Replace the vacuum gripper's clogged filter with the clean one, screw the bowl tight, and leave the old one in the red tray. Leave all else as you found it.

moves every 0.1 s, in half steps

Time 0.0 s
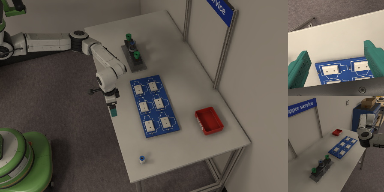C552 R449788461500600500474500597094e407736532

hold
B501500500
B503498500
R500500500 B507497500
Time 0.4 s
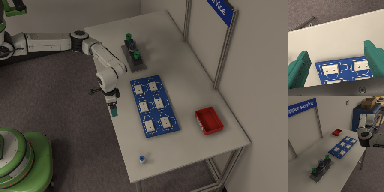C552 R450788461500600500474500597094e408736532

B510496500
B513494500
B517492500
B520491500
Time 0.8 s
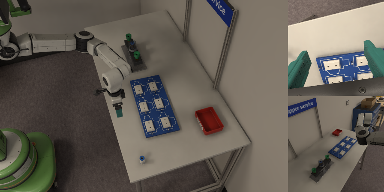C552 R457788459500600500474500597094e414736531

B522490500
B525489500
B528488500
B530487500
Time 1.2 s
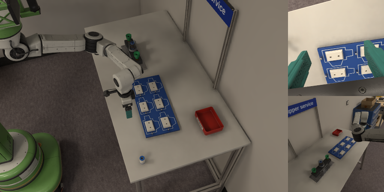C552 R470788458500600500474500597094e426736529

B532486501
B533485501
B535484500
B536484500
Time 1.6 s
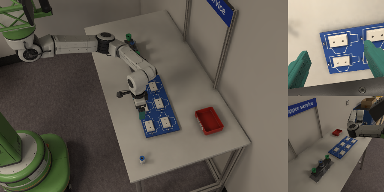C552 R486788455500600500474500597094e442736526

B536483500
B537483500
B537484500
B537484500
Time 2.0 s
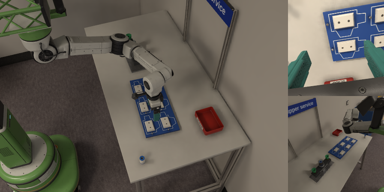C552 R504788452500600500474500597094e460736523

B536484501
B535484500
B535484500
B533485500
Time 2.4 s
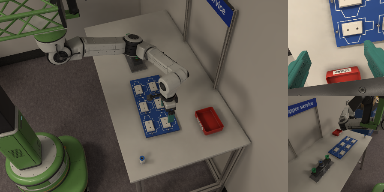C552 R521788450500600500474500597094e477736521

B531486500
B529487500
B527488500
B524489500
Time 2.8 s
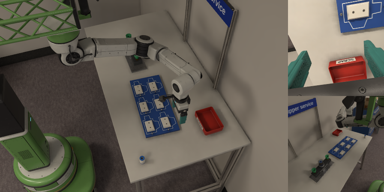C552 R535788447500600500474500597094e491736518

B521491501
B519492501
B516493500
B512494500
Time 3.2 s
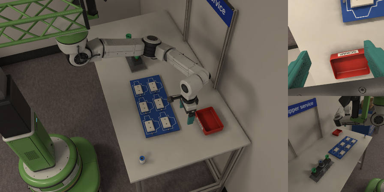C552 R544788446500600500474500597094e500736517

B508496500
B505498500
hold
hold
